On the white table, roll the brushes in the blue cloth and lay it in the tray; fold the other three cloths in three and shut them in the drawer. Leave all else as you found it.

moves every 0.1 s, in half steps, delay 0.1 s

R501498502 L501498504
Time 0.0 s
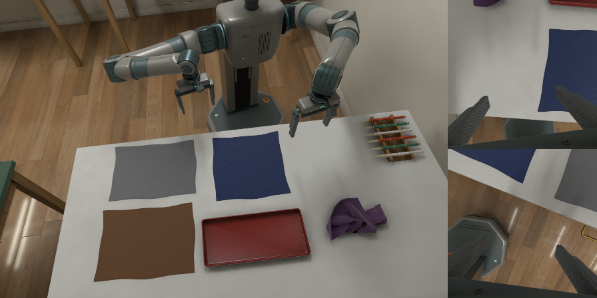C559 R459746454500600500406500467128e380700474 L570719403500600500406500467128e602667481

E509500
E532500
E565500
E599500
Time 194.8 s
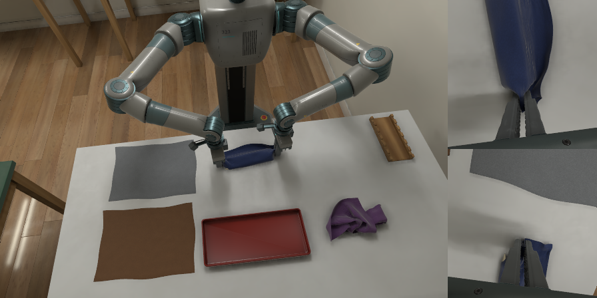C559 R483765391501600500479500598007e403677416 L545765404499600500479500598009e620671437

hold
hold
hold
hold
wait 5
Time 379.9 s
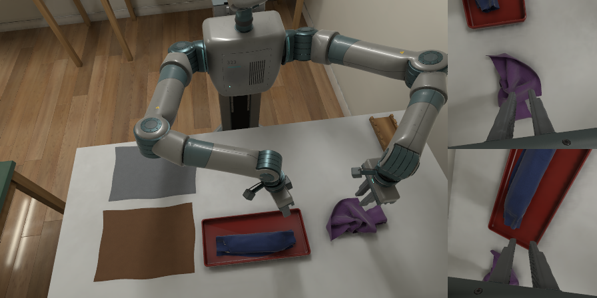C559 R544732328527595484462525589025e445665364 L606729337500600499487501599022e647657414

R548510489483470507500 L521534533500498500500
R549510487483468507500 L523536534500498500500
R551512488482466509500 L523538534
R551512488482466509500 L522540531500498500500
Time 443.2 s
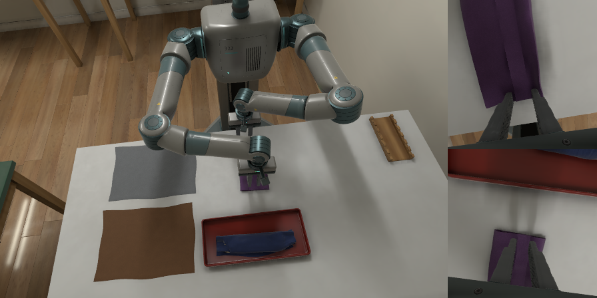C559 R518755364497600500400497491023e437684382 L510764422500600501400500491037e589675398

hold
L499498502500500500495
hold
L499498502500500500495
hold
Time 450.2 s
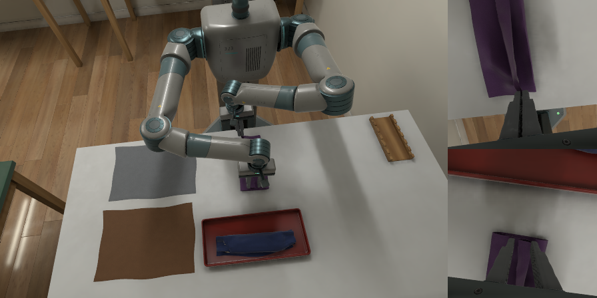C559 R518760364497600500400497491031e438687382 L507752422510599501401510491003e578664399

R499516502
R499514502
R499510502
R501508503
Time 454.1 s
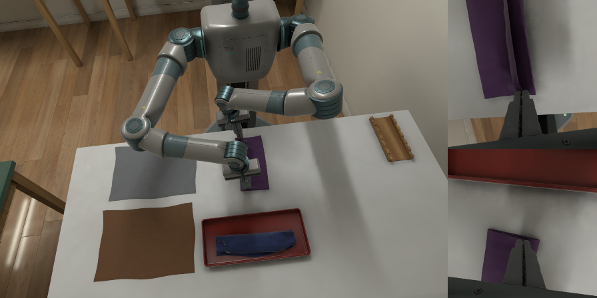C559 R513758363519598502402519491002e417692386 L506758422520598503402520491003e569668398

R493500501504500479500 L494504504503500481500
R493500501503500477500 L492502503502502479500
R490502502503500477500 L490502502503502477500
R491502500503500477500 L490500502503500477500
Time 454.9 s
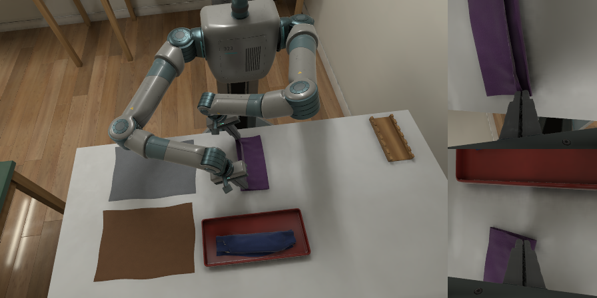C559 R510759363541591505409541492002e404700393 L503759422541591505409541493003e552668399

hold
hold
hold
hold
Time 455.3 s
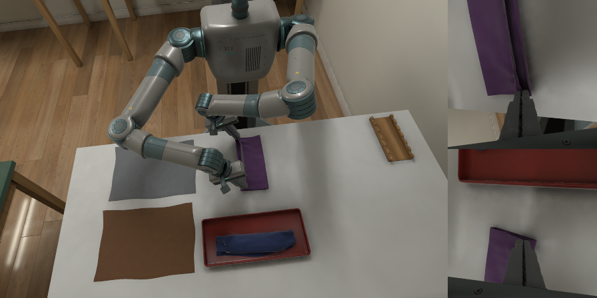C559 R510759363542591505410542492002e403701393 L503759422542591506409542493003e552668399

R499498502500500491500e487504507 L499498502500500491500
R497500501502500483500 L498500504502500483500
R493502501504500475500 L496500503502500474500
R490502502504500471500 L494502504504500471500
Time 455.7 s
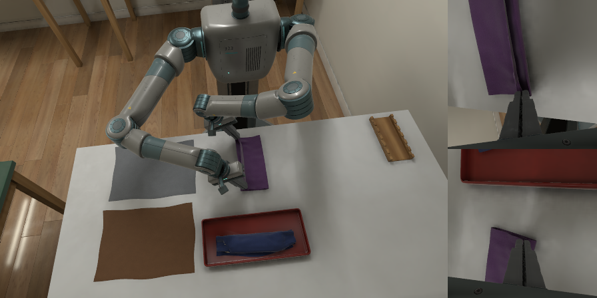C559 R509759363548587506413549492002e400702395 L503759422548588506413548493003e547669399

R493502501503500472500 L494502504503500472500
R496500503502500474500 L496502503501500476500
L499500502501500485500
L501498503500500491500
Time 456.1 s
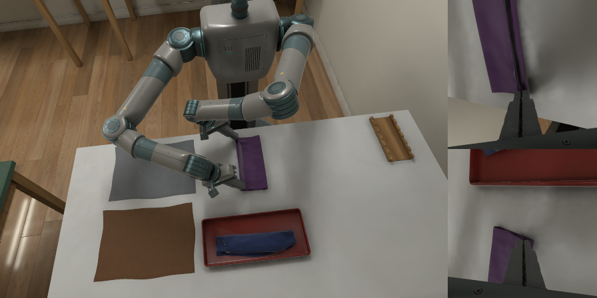C559 R508760363560580507421561493002e394708399 L502760423560580508420560494003e537672401

hold
hold
hold
R501498503500500500505 L501498503500500500505
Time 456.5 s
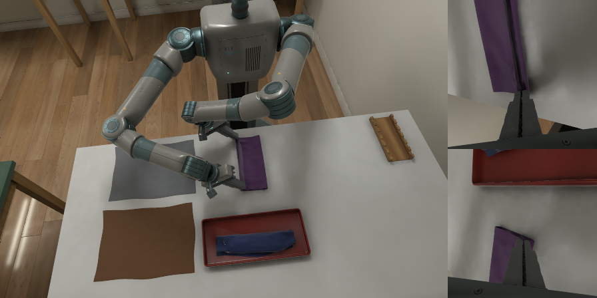C559 R508760363561579507421561493002e393708400 L502760423561579508421562494003e536672402

hold
R502496501500500500506 L502498501500500500506
R502494501 L502496501
R502494501500500500505 L502494501500500500503
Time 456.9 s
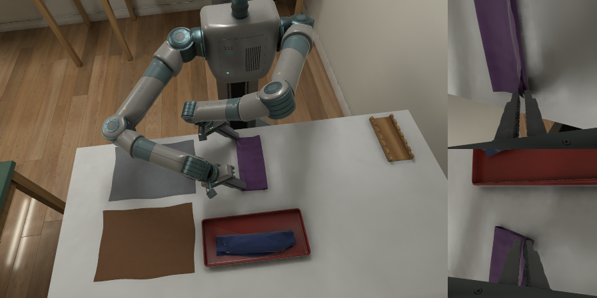C559 R508760363561579507421562493009e393708400 L502760423561579508421562494011e536672402

R501492503
R499492502 L499492502
R496490503 L497490501
R495488502500500500503 L495488502500500500504
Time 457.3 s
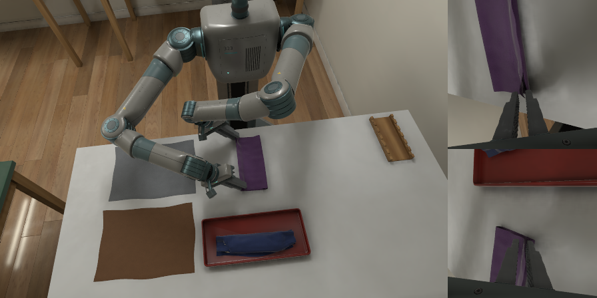C559 R508759363561579507422562493014e393708400 L501759423561579508421562494014e536671402

R492484503 L493484501
R488480501 L488482501
R487478500 L484478501
R482474500 L481474502499500502500
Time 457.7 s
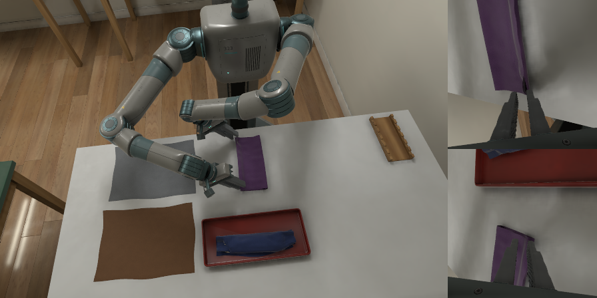C559 R506756363561579507422562494017e391706401 L500756422561579508422562494018e535670402

R479466501500500504500 L479466501497500505500
R476456499499500511503 L476456499497500510503
R471446499498500517500 L474446498498500517500
R470440498497500523500 L472440497498500521500e526454502
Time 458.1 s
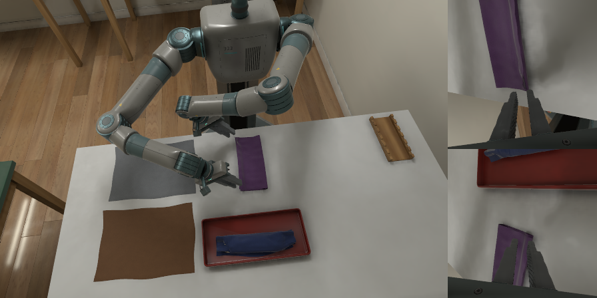C559 R502750362558581507419558493020e390702401 L495750422558581507419558493021e535666403

R471442499497500523500 L474442498497500523500
R478448500496500521500 L476450499498500521500
R484466501497500514500 L484466501499500515500
hold
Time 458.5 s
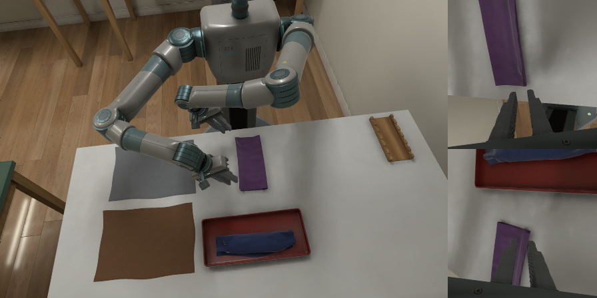C559 R498742362549587505413549492020e391694399 L492742421548588506413548493021e540659403

R497492501500500504500
hold
hold
R503498504
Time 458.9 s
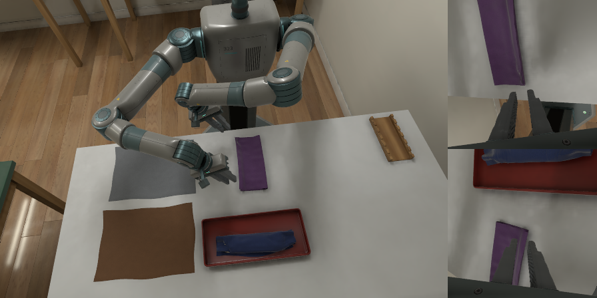C559 R497741361547588505412547493020e392693398 L491741421547588506412547493021e540659403

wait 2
R505498503 L503498504
hold
R505498503
hold
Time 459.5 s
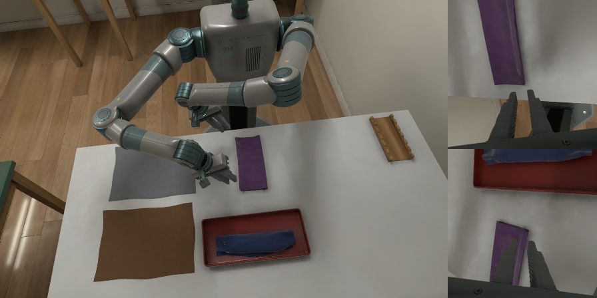C559 R497741362547588506412547493020e392693398 L491741421547588506412547493021e540659403

hold
hold
E492502
E470509
E438519
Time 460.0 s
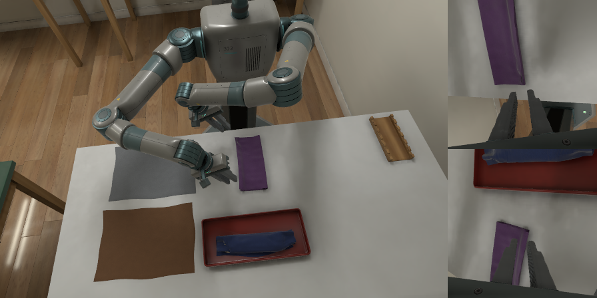C559 R498741362547588505412547493020e392693398 L491741421547588506412547493021e540659403

E404530
E377538
E363543
E364542
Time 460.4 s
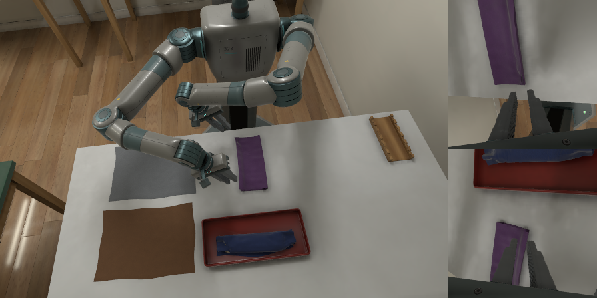C559 R498741362547588505412547493020e392693398 L491741421547588506412547493021e540659403

E380537
E409528
E445517
hold
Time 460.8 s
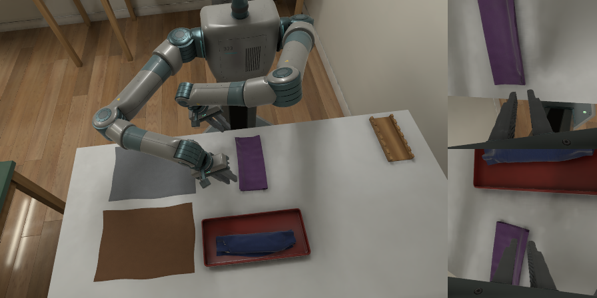C559 R498741362547588506412547493020e392693398 L491741421547588506412547493021e540659403

hold
hold
hold
hold
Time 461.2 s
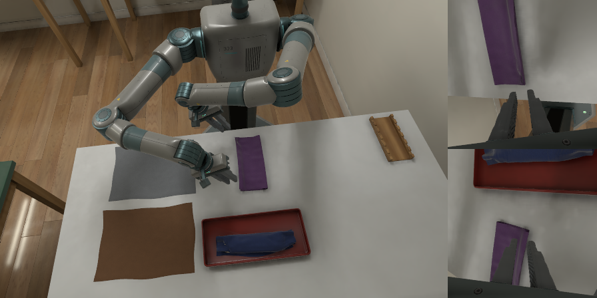C559 R498741362547588505412547493020e392693398 L491741421547588506412547493021e540659403

hold
E497499
E481491
E451479
E416463
E386451
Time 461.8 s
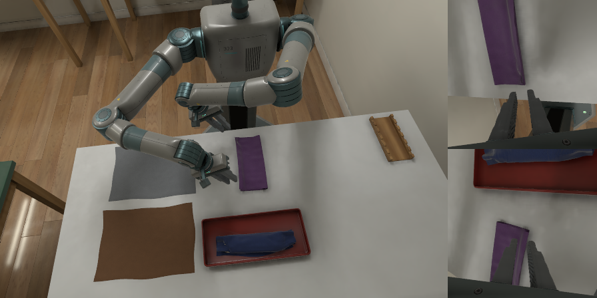C559 R498741362547588505412547493020e392693398 L491741421547588506412547493021e540659403

E368443
E367443
E382449
E411462
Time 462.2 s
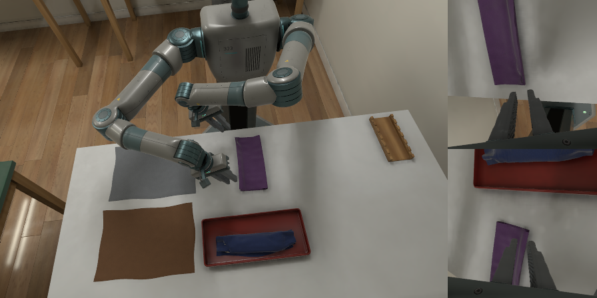C559 R498741362547588505412547493020e392693398 L491741421547588506412547493021e540659403

hold
hold
hold
hold
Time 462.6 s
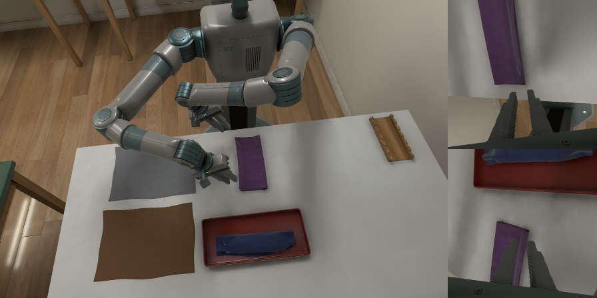C559 R498741362547588505412547493020e392693398 L491741421547588506412547493021e540659403

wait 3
E503500
E517501
E541503
E572506
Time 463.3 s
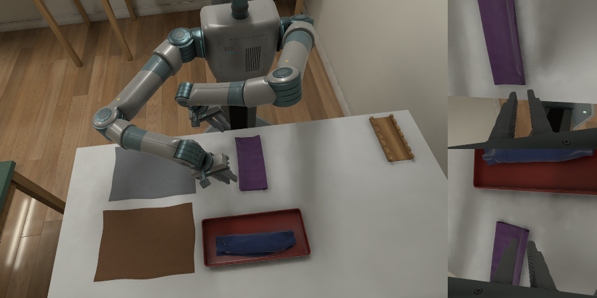C559 R498741362547588505412547493020e392693398 L491741421547588506412547493021e540659403

E603509
E630511
E650513
E663514
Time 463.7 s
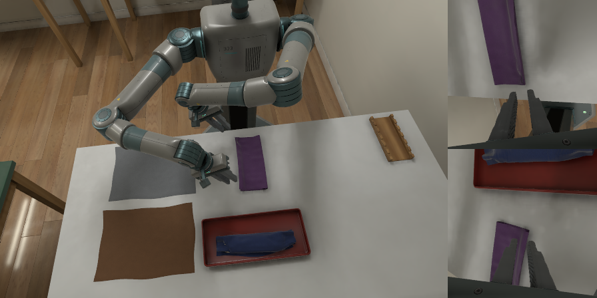C559 R498741362547588505412547493020e392693398 L491741421547588506412547493021e540659403

E667514
E663514
E650513
E630511
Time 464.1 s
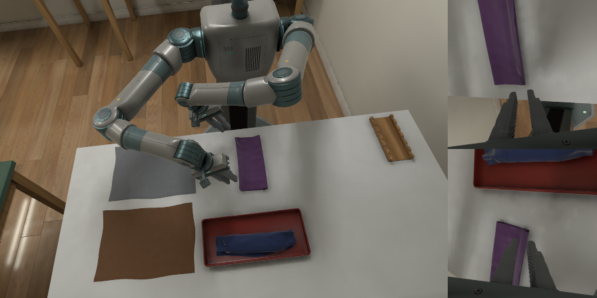C559 R498741362547588505412547493020e392693398 L491741421547588506412547493021e540659403

E604508
E572506
hold
hold
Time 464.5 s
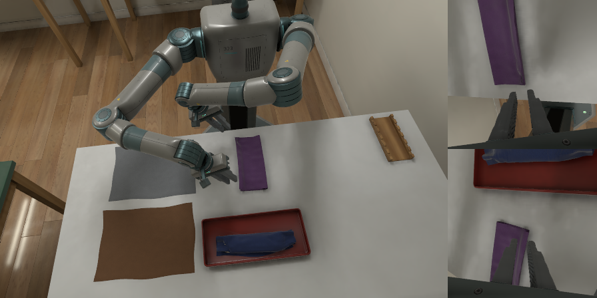C559 R498741362547588505412547493020e392693398 L491741421547588506412547493021e540659403

hold
hold
hold
hold
hold
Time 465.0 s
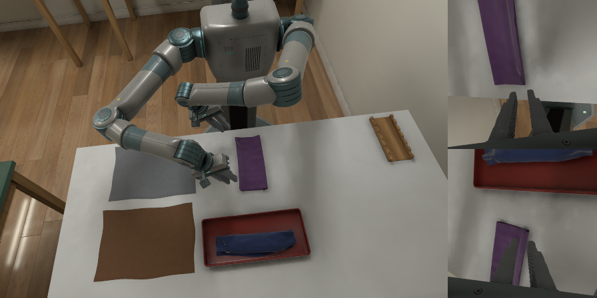C559 R498741362547588505412547493020e392693398 L491741421547588506412547493021e540659403

B500499500
B500494500
B499486500
L499500502 B499478500
B499470500
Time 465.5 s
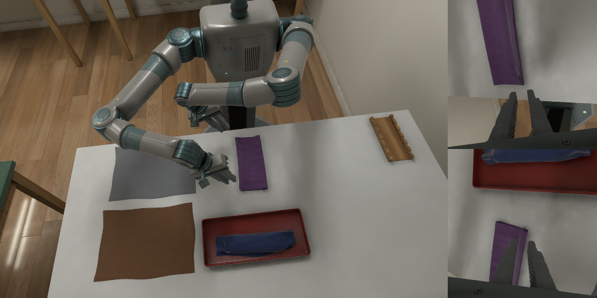C559 R495741361547588506412547493020e387693398 L488741421546588506412547493021e535659403

B498463499
B498456499
B498450500
B497444500
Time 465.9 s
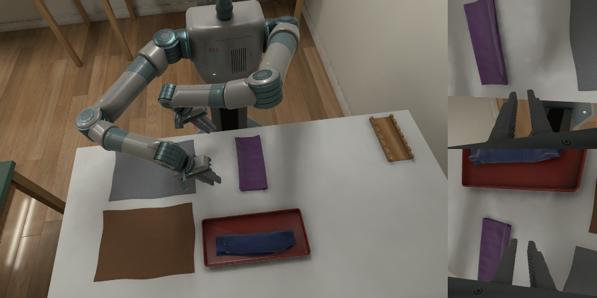C559 R477741360547588505412547493020e369693397 L471742420546588506412547493021e517659401

B497440500
B497437499
B497434499
B497432499
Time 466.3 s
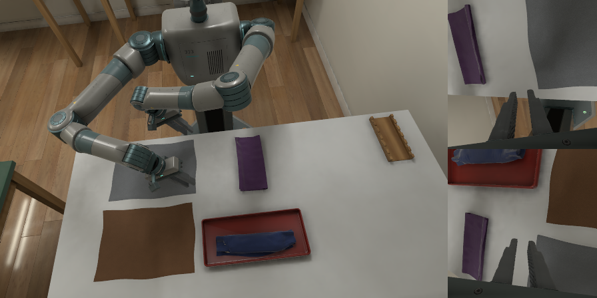C559 R451741358547588505412547493020e342693395 L445742418547588506412547493021e491659400

B497432500
B497433500
B497434499
B497436499
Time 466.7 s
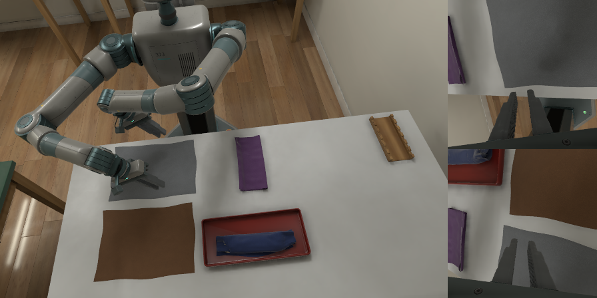C559 R423741356547588505412547493020e314693393 L417742416547588506412547493021e462659397

B497440499
B497444500
B497449500
B498455500
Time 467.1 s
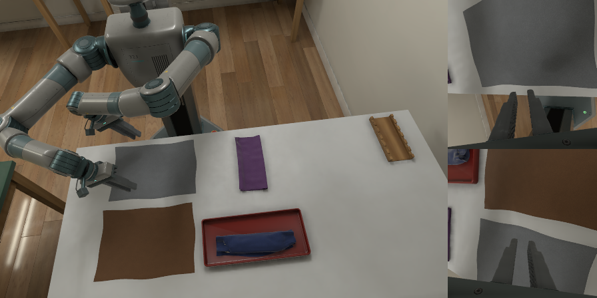C559 R397741355547588505412547493020e290693391 L391742414547588506412547493021e438659396

B498463499
R503498503 B499470499
B499477500
B499485500
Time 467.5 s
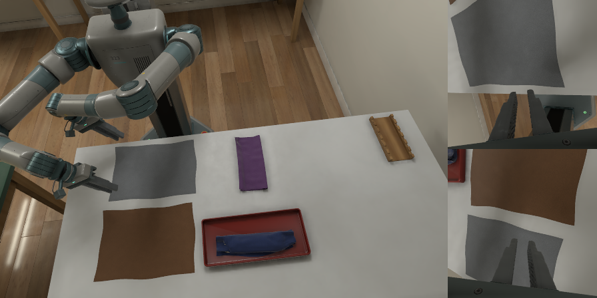C559 R383741354547588505412547493020e279693391 L377742413547588506412547494021e427659395

hold
hold
hold
hold
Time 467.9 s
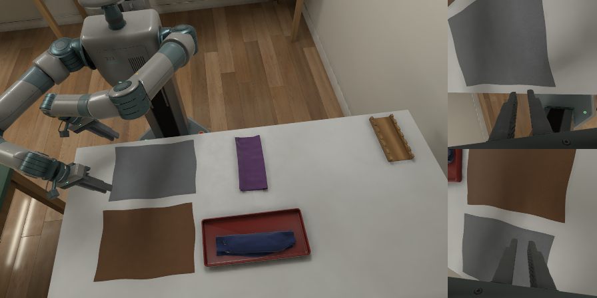C559 R380741354547588505412547493020e275693391 L374741413547588506412547494021e423659395

hold
hold
hold
hold
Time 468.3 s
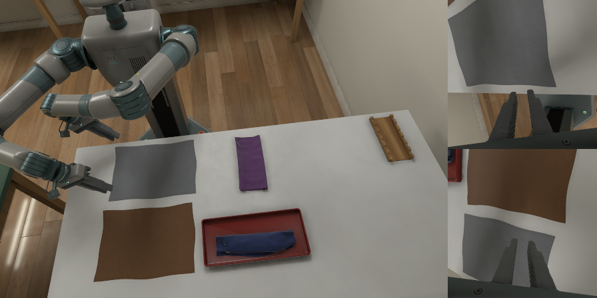C559 R379741354547588505412547493020e274693391 L374742413547588506412547494021e423659395

hold
R523502506498500506503 L525502500498500506503
R546508512499500512509 L547508496497498512509
R574512519497498520500 L576512493497498520500
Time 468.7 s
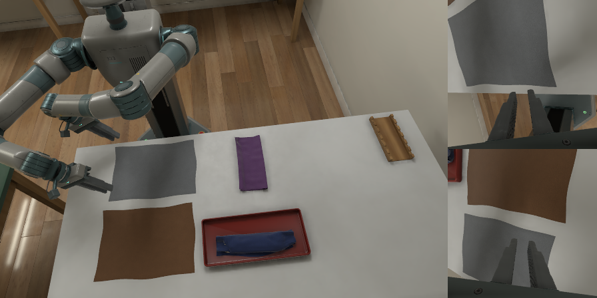C559 R381742354546589505412546493029e277693389 L375742413546589506411546493030e427659394

R593516522496498524506 L596516490496498524506
R603520525495498528500 L606518488495498526500
R607520526495498528505 L608520491495498528504
R601522524497498528500 L602522496497498528500
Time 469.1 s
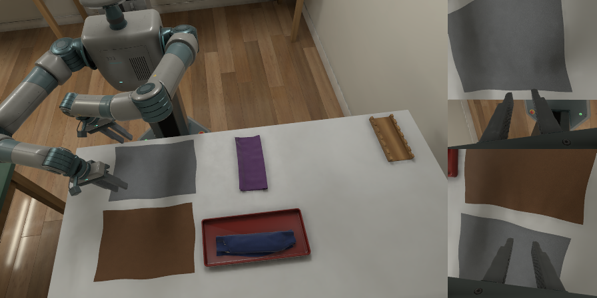C559 R395745357534594504406534491040e295690380 L390745411534594504406534491040e450659391

R598522521495498526504 L597524500497498526505
R591526517495500526500 L592526505498498524500
R585530514495500526504e634484477 L587530508498498524503
R582532511496500524500e636486484 L582532509496500524500
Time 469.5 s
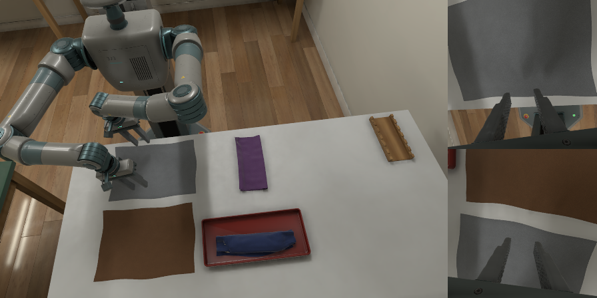C559 R410749360520598503402520490048e317687375 L405749411519598502402519490048e475663393

R580534510496500524500 L580536510496500524503
R576538511496500522500 L576538511496500522500
R566538509497500520504 L568538509499500520500
R552536507498500516500 L551536509498500514500
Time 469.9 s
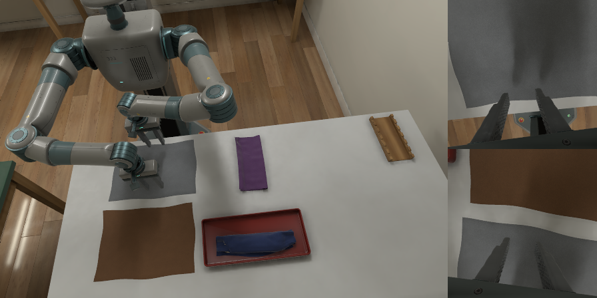C559 R423755361506600501401507490052e337686374 L418755412506600500401506490051e497670399

R536532505497500512500 L535534507499500510500
R519528505 L519530505
R507526504 L508526502
R501522502 L502522501
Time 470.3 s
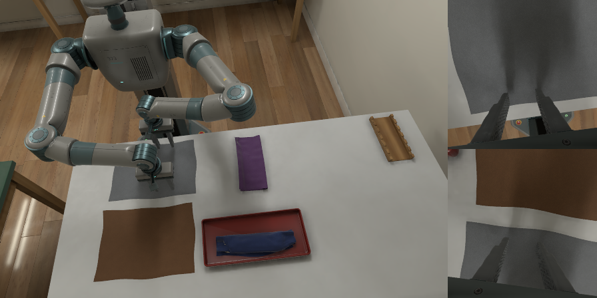C559 R429760362500600500401500490052e345687374 L424760412500600500401500490051e505675403

R499522502 L499522502
R499518502 L499520502
R498518501 L499518502
R498514501 L498514501
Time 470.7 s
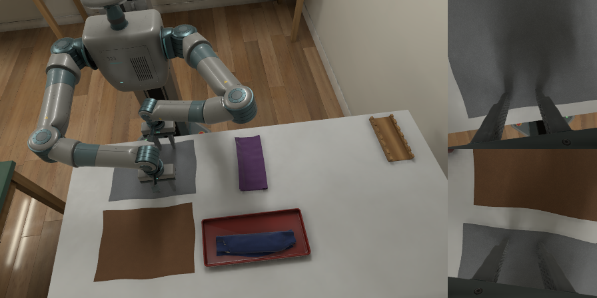C559 R430764362500600500401500490052e346689375 L424764412500600500401500490051e506678403

R498512501 L498510501
L498506501
hold
hold
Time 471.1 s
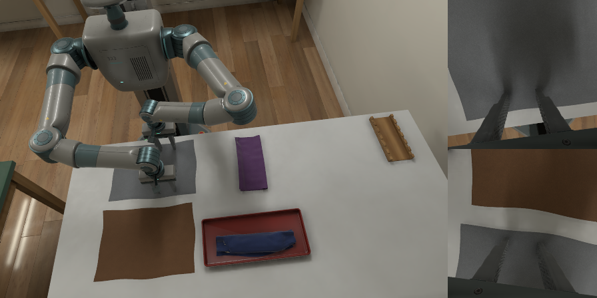C559 R430765362500600500401500490052e346690375 L424765412500600500401500490051e506679402

R496502501500500500494 L496504501500500500497
R494502500500500500490 L494504500500500500492
R491502502 L492504500
R491502502500500500496 L491504502500500500496
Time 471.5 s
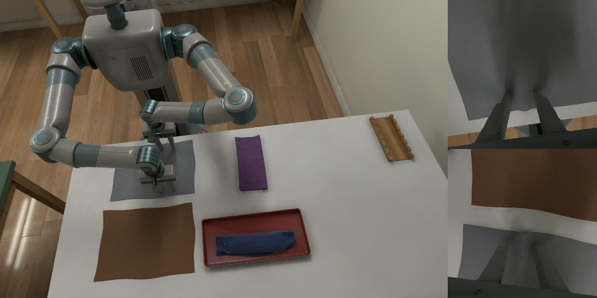C559 R429765362500600499401500490042e345690374 L424765412500600500401500490043e505679402

R489502501 L489504501
R489502501502500501496 L491504502500500500496
R490502499 L489504501
R490502499502500501495 L491504502500500500495
